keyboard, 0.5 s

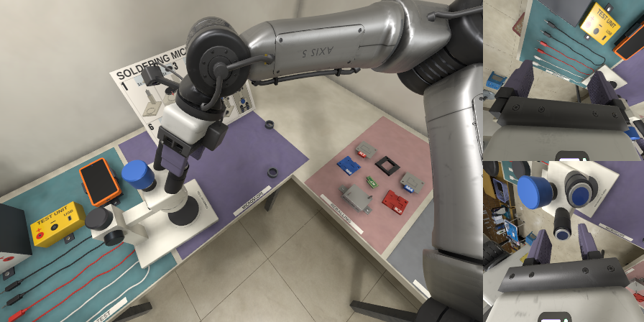R -103 279 181, -42 87 -27, 35 43 83, 47. L -543 322 13, 0 100 0, 52 0 85, 94. Base. Camera 576, 0 85 52, 100 0 0

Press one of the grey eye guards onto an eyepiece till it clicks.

R> d65 f4 w39 i5 q1 l6 z6
